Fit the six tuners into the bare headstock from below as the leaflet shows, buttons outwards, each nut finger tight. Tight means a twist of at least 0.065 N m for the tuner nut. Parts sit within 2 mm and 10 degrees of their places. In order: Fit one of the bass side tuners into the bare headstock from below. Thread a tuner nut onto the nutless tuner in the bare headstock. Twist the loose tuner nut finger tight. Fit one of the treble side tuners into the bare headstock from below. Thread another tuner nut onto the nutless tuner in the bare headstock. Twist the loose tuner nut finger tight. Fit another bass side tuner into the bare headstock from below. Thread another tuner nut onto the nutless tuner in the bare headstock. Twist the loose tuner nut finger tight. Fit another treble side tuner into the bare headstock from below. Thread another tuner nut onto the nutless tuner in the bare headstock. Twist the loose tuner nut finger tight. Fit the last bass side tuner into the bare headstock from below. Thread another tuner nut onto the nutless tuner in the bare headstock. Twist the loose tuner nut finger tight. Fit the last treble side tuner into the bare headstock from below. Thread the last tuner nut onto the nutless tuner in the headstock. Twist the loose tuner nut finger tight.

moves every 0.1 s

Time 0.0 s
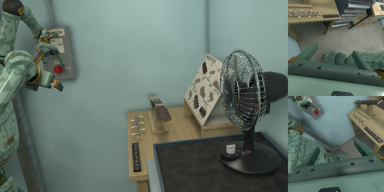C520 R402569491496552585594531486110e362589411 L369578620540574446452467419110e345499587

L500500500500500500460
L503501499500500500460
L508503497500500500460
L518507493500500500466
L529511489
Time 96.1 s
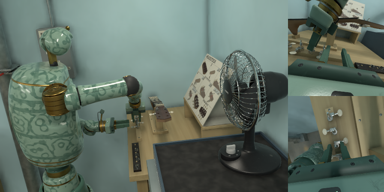C520 R474675625498594535600500505026e474593540 L463667601600500506506500400036e358666650

hold
hold
R499499499500500500474
hold
hold
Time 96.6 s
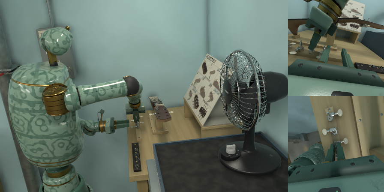C520 R474675625498594535600500505008e474593540 L463667601600500506506500400036e358666650

R500500500
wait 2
R499493500
R500483500
R500469500
R500460497
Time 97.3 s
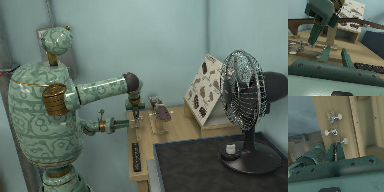C520 R474666625498593535600500505008e474589539 L463667601600500506506500400036e358666650

R501466481
R501478464e508478464
R502489454500499501500e508482457
R502495454
R501499464
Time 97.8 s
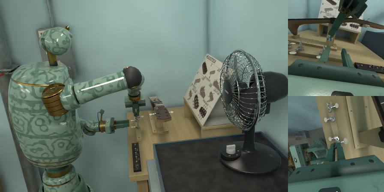C520 R475657606498593536600500506008e478578522 L463667601600500506506500400036e358666650

R501500475
R500500488
hold
hold
R500500500
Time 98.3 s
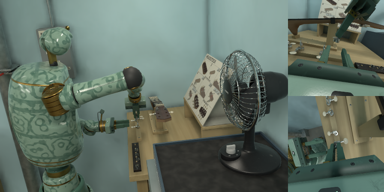C520 R476658602497594535600501506008e479577516 L463667601600500506506500400036e358666650

hold
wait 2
L506497500
L513494501
L520494501500501500500
L523495501
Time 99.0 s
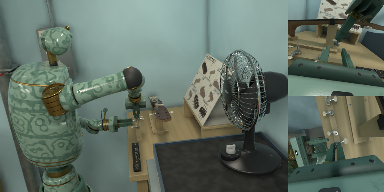C520 R476658602497594535600501506008e479577516 L469666602600500506506500400036e362666649

L521496500e519500499
L517498500e516500499
L509499500
hold
hold
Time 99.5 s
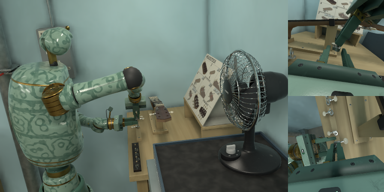C520 R476658602497594535600501506008e479577516 L475665602600500506506500400036e368666649

hold
L500500500500500500464
hold
hold
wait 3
R499500500500499500514
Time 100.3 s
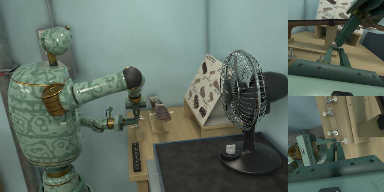C520 R476658602497594535600500506008e479577516 L475665602600500506506500400023e368666649

hold
hold
hold
R500498495
R500496488
R499495474499500499500 L499499499
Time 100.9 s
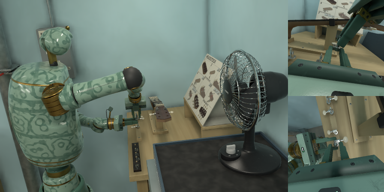C520 R476657600497594535600500507022e479577514 L475665603600500506506500400023e368666649

R498496459496500499500
R497500448493500500500
R496505443490500500500
R496508441488500500500
R496509441487500500500e491486475
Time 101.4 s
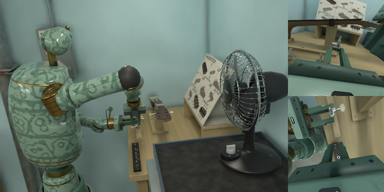C520 R475658574499597523600500507022e477572497 L475665602600500505505500400023e368666649

R496509442487500500500e492494474
R496509441486500500500e493506468
R497515445487500500500e494519465
R498525451490500500500e495526469
R498529464493500500500e497528479
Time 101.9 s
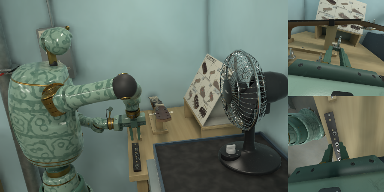C520 R475664548500600505600500507022e474576480 L475665602600500506506500400023e368666649

R498526479e499524488
R499517491
hold
hold
hold
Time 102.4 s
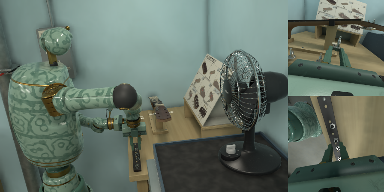C520 R475673540500600500600500507022e474583477 L475665602600500506506500400023e368666649

R500500500
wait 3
R499502501500504500500
R500506501500509500500
R500512502500516500500
R500515502500520500500
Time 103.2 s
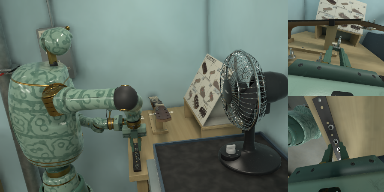C520 R475676541500600500600500494022e474585478 L475665602600500506506500400023e368666649

R500516502500515500500
R499514501
R500509500500502499500
R499503500500500499478
hold
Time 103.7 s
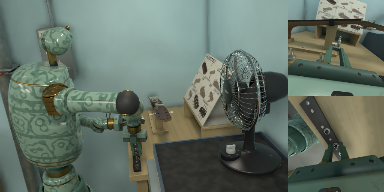C520 R475682541500600500598500480022e475590479 L475665602600500506506500400023e368666649

hold
R500499500500500500500
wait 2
R500492500
R500485500
R500487500 Le506497505
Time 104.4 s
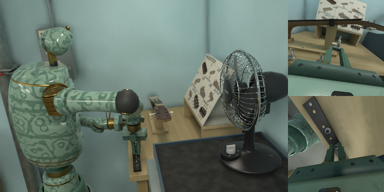C520 R475679541501600500598500481012e475588478 L475665602600500506506500400023e368666649

Le511495510
R500494500500498500500 L500500499e513495510
R500476501500489500500 L501499492e511499500
R500457503500480500500 L501497482500499500500e508504487
R500447504500473501500 L501495468
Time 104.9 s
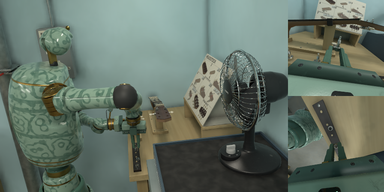C520 R475669542501600500600499495012e474581477 L476664599600500506506500400023e374666650

R500445504500469501500 L502494456500499500500
R501444504500468501500 L503493449500499500500
R500443504499468500500 L505492447500499500500
R500443505499468500500 L509492448500499500500
R502445506499467501500 L515492451500499500500
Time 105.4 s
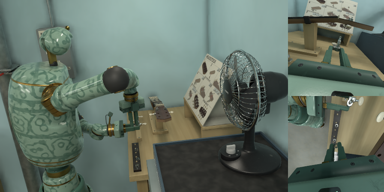C520 R475643544501600500590499544012e468564475 L479662577600499508508500400023e381669626

R510448507500463501500 L525491456e530491458
R519454509500460501500 L534491462e543484470
R532470512500460501500 L543492475e551478483
R544485514500461501500 L549492487e552474492
R551500514500465500500 L551493496e547473495
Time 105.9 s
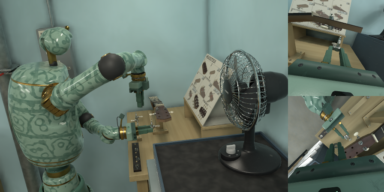C520 R488621550499600500536500593012e466555481 L499657558600499510510500400023e403660612

R552509514500468499500 L548494500e538476494
R552513513501470499500 L537495502
R548512512501472499500 L524497502
R537509509500479499500 L511498502
R524506506500486499500
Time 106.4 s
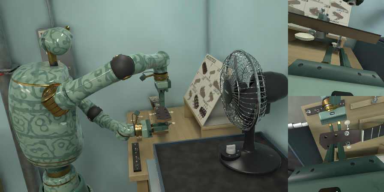C520 R512626557499600500487500599012e473561497 L515656559600500509509500400023e415652610

R511503503
R503501501500498499500
R500500500 L500499500
hold
hold
hold
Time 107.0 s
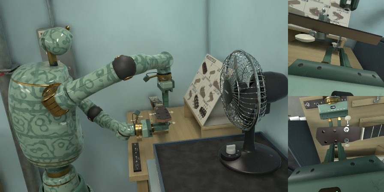C520 R515626558500600500481500598012e474562499 L515655559600500509509500400023e415652610

hold
L499498500
L499495500
L499491501
L500487501
L500486500
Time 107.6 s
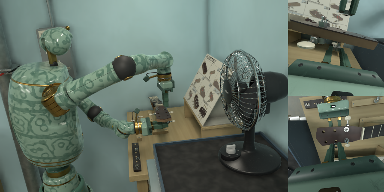C520 R515626558500600500481500598012e474562499 L515653559600500509509500400023e416652610

L499487500
L499489500
L499488500
L500490500
L500491500
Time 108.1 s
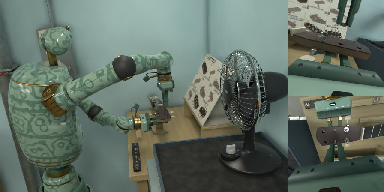C520 R515626558500600500481500598012e474562499 L515647559600500509509500400023e416651611

L499492500
hold
hold
hold
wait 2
R499504500
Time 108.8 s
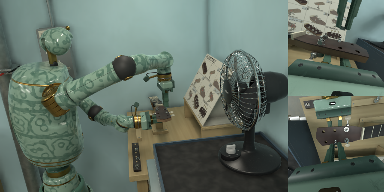C520 R515626558500600500481500598012e474562499 L515645559600500509509500400023e416651611

R499509500
R499512499
R499510499
R499508500
R499507500
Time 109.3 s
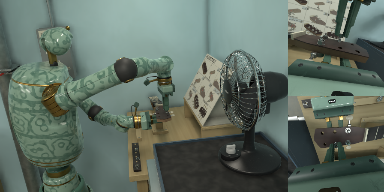C520 R515632557500600500481500598012e475564498 L515645559600500509509500400023e416651611

R499507500
R499507500
hold
hold
R499501500
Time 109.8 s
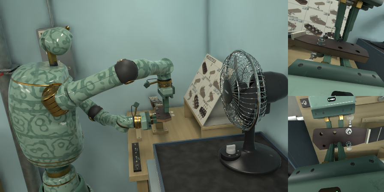C520 R515634557500600500481500598012e475565498 L515645559600500509509500400023e416651611

L500498499
hold
R499501500500504500500
R499501500500525500500
R499501500500548500500
R499501500500560499500e500499500
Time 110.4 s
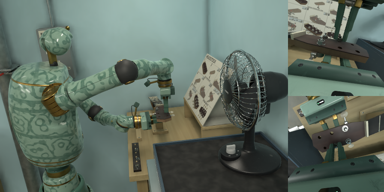C520 R515634557500600500514500599012e475566498 L515645559600500509509500400023e416651610

R499501500499562499500
R499501500499562500500
R499501500500563500500
R499501500500563499500
R498501500499563499500
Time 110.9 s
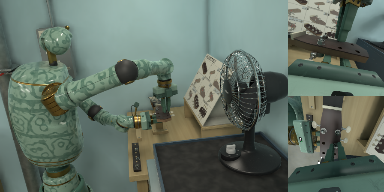C520 R515634557500600500595500530012e475566498 L515645559600500509509500400023e416650610

R498501500499563500500e500500501
R498501500500562500500
R498501500500562500500
R498501500499563500500
R498501500499562500500
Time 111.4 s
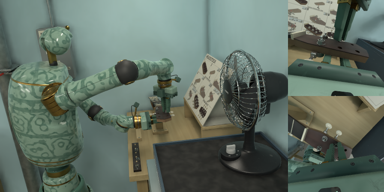C520 R515634557500600500569500427012e476566498 L515645559600500509509500400023e416651610

R498501500499562500500e499499500
R498501500500563500500
R498501500500563500500
R498501500499562500500
R498501501499562500500
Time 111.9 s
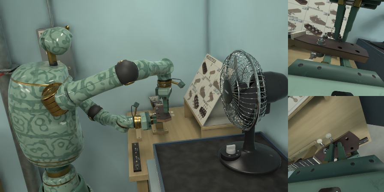C520 R515634557500600500465500406012e476566498 L515645559600500509509500400023e416651610

R498501501499563500500
R498501501500563500500e500500500
R498501501500563500500
R498501501500562500500
R498501501500562500500
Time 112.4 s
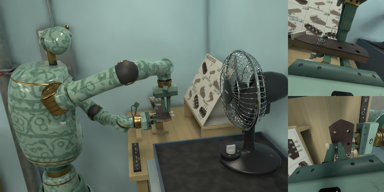C520 R515634557500600500400500491012e476567498 L515645559600500509509500400023e416650610

R499501501500558500500
R499501501500537500500
R499501501500515500500
hold
hold
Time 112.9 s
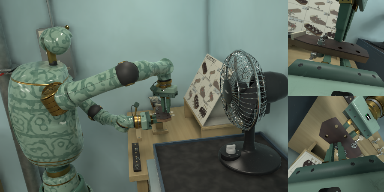C520 R515634557500600500411500546012e476567497 L515645559600500509509500400023e416650610

R498501501500500501510
R498501501500500501509
R499500500
hold
R499499500500495499500
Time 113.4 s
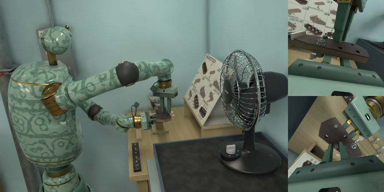C520 R515635557500600500411499546021e476568498 L515645559600500509509500400023e416650610

R499499500500475500500
R499499500500454500500
R499499500500442500500
R499499500501439500500
R499499500501439501500
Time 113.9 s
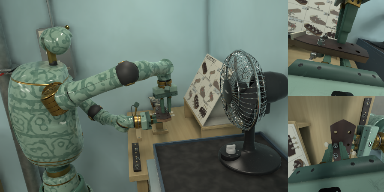C520 R515635558500600500408500461021e476567498 L515645559600500509509500400023e416650610

R499499500500439500500
R499499500500440500500
R500498499500440500500
R500499499501439500500
R499499500501439500500
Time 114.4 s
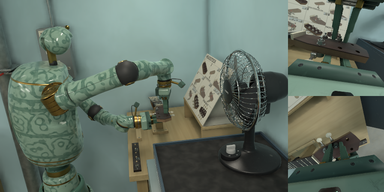C520 R515635557500600500492500400021e476567498 L515645559600500509509500400023e416650610

R499499500500439500500
R499499500500439500500
R499499500500440501500
R499499499501440501500
R499499500501439500500
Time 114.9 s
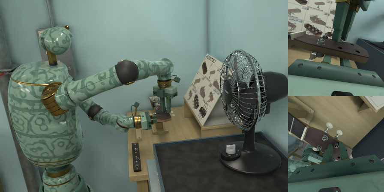C520 R515634557500600500585500447021e476566498 L515645559600500509509500400023e416650610

R499499500501439500500
R499499500500439500500e499495504
R500499500500439501500
R499499500500439501500
R499498500501439500500
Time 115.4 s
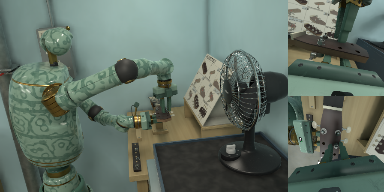C520 R515634558500600500586500551021e475565499 L515645559600500509509500400023e416651610

R499499499501440500500
R499499499500440501500
R500499500500440501500
R499499500500443500500
R499499500500463500500
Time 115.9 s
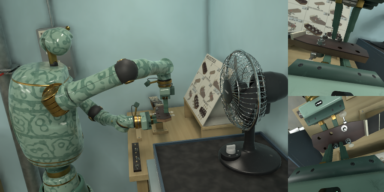C520 R515634557500600500500500600021e475565498 L515645559600500509509500400023e416651610

R499499500500486500479
hold
hold
R499500500500500500500
R499500500500504500500
R499500500500524500500
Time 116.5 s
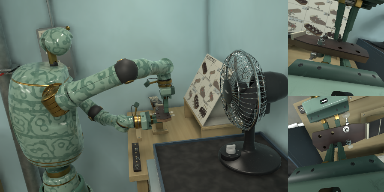C520 R515634557500600500500500600012e475565498 L515645559600500509509500400023e416651610

R499500500500546500500
R499500500500558500500
R499500500500561499500
R499500500500561499500e499497500
R499500500499561500500
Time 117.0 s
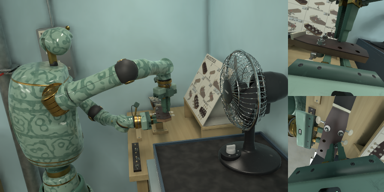C520 R515634558500600500586500551012e475565498 L515645559600500509509500400023e416651610

R499500500499561500500
R498500500499561500500
R498500500500561499500
R498500500500561499500
R498500500500560500500
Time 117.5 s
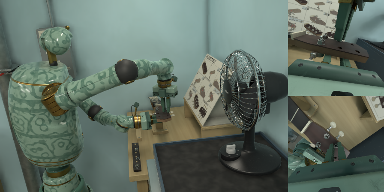C520 R515634558501600500584500447012e475565498 L515645559600500509509500400023e416651610

R498500500499560500500
R498500500499561500500
R498500500499560500500
R498500500500561500500
R498500500500561500500e500499501
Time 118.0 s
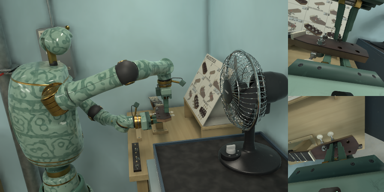C520 R515634557500600500492500400012e476566498 L515645559600500509509500400023e416651610

R498500500500561500500
R498500501499561500500
R498500501499561500500
R498500501499560500500
R498500501500560500500
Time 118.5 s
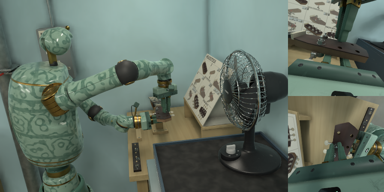C520 R515634557500600500408500461012e476566498 L515645559600500509509500400023e416651610

R498500501500560500500
R499500501500561500500
R499500501500557500500
R499500501500536500500e499498500
R499500501500514500500
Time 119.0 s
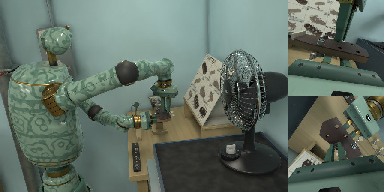C520 R515634557500600500411500545012e476567498 L515645559600500509509500400023e416651610

hold
hold
R499500501500499500510
R499500501500499500509
R499500500500495500500
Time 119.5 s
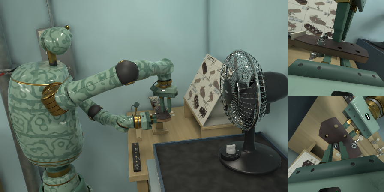C520 R515634558500600500411500545021e476567498 L515645559600500509509500400023e416650610

R499499499500476500500
R499499499501454500500
R499499500501442500500
R499499500500439500500
R499499500500439500500
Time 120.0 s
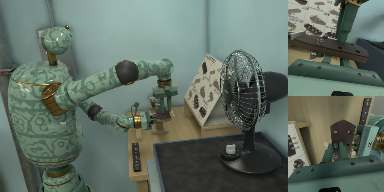C520 R515634557500600500408500461021e476566498 L515645559600500509509500400023e416650610

R499499500500440500500
R499499500501440501500
R499499500501439501500
R499499500501439500500
R499499500500439500500
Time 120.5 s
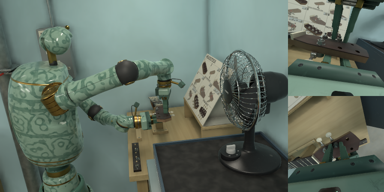C520 R515634557500600500492500400021e476566498 L515645559600500509509500400023e416650610

R500499500500439500500
R500499500501439500500
R499500499501439500500
R499499500501439500500
R499499500500440500500
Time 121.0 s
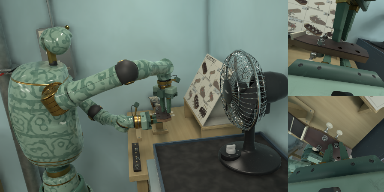C520 R515634557500600500585500447021e476566498 L515645559600500509509500400023e416650610

R499499500500440501500
R499500500500439501500
R499499500501439501500
R499499500501440500500
R499499500501439500500
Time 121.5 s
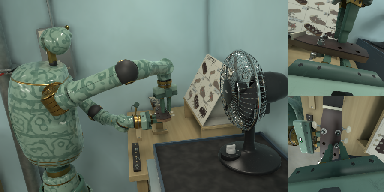C520 R515634558500600500586500550021e476566498 L515645559600500509509500400023e416650610

R499499500500439500500
R499499499500439500500
R499499500500439501500
R500500500500443501500
R499500500500464500500
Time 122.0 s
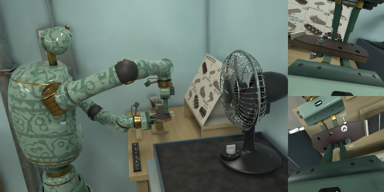C520 R515634558500600500500500600021e476566498 L515645559600500509509500400023e416650610

R499499499500486500479
R499499499500498500500
hold
hold
R499499500500504500500
R499500500500525500500e499496503
